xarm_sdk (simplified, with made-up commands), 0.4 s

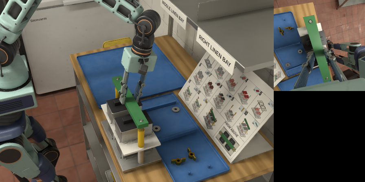R 403 -309 229, -22 1 -98, -98 1 22, 38. Base. Camera 102 -1122 970, 29 72 -64, 93 -37 0
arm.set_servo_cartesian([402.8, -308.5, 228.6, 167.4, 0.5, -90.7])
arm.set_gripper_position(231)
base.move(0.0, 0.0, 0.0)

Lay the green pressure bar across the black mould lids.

arm.set_servo_cartesian([402.8, -307.9, 217.4, 167.5, 0.5, -90.6])
arm.set_gripper_position(171)
base.move(-0.1, 0.0, 0.0)
